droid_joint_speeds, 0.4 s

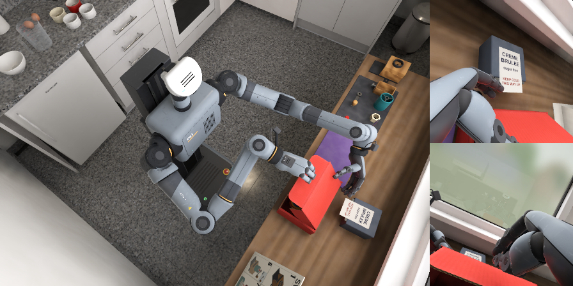R joints 63 26 -54 118 0 -92 83, 573 80 248, 60 23 -77, 80 -8 60, 0, tips 16 40 123, 24 52 124, 6 51 124, -13 52 121. L joints 51 35 -9 65 85 -84 61, 707 173 118, -25 -93 -26, -77 3 63, 88, tips 17 6 123, 28 -99 125, 6 -99 125, -17 -99 121. Torso joints 534. Base. Camera 536 -339 1175, -31 30 -90, 79 61 -6

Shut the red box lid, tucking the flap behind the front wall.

[0.26, -0.09, -0.16, -0.35, 0.25, 0.23, -0.43, 1.00, 0.000, 0.000, 0.000, 0.000, 0.000, 0.000, 0.000, 0.000, 0.000, 0.000, 0.000, 0.000, 0.00, 0.00, 0.00, 0.01, 0.00, 0.00, 0.01, 0.08, 0.000, 0.000, 0.000, 0.000, 0.000, 0.000, 0.000, 0.000, 0.000, 0.000, 0.000, 0.000, -0.001, 0.000, 0.000, 0.000]
